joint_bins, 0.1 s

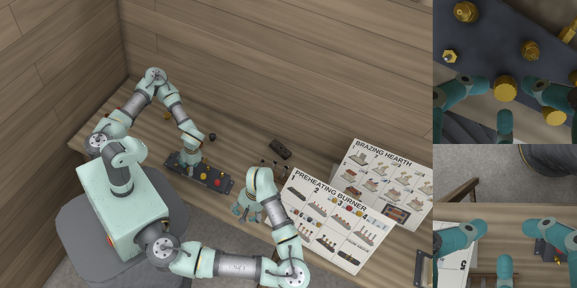R joints 99 50 -75 127 -120 130 123, 375 -219 1112, 0 0 -100, 0 100 0, 41, tips 0 -29 147, 25 14 147, -25 14 147. L joints 94 35 -110 128 -124 89 66, 373 140 923, -1 1 -100, 100 -1 -1, 38, tips 0 27 146, 23 -13 146, -23 -13 147. Torso joints 405. Base. Camera -100 -503 2232, 40 42 -81, 81 -58 10

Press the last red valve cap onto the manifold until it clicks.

128 128 128 128 128 128 128 74 128 128 128 128 128 128 128 128 128 132 128 131 129 132 131 127 74 128 128 128 128 128 128 128 128 128 128 128 128 128
